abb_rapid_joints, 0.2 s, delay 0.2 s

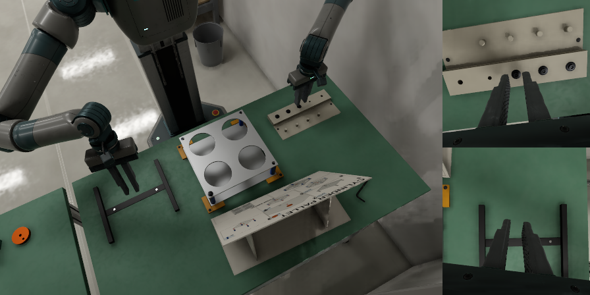R joints 55 55 -52 126 -121 100 67, 569 -316 179, 34 -5 -94, -15 -99 0, 20. L joints 64 67 -82 121 -107 81 54, 469 369 60, 0 0 -100, 0 -100 0, 22. Torso joints 800. Base. Camera 1015 -162 1013, -46 15 -87, 44 90 -7
T_ROB_R: MoveAbsJ [55.2,54.8,-52.3,125.7,-120.9,100.3,66.8], vmax, fine, tool0;
T_ROB_R: g_MoveTo 19.7;
T_ROB_L: MoveAbsJ [63.6,66.9,-82.1,120.9,-107.2,81.0,54.4], vmax, fine, tool0;
T_ROB_L: g_MoveTo 21.8;
Set_torso [800.3];
Set_base [0.0,0.0,0.0];

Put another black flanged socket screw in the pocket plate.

T_ROB_L: MoveAbsJ [62.8,66.8,-82.5,120.8,-108.5,80.3,54.8], vmax, fine, tool0;
T_ROB_L: g_MoveTo 15.8;
Set_base [0.1,-0.1,0.0];
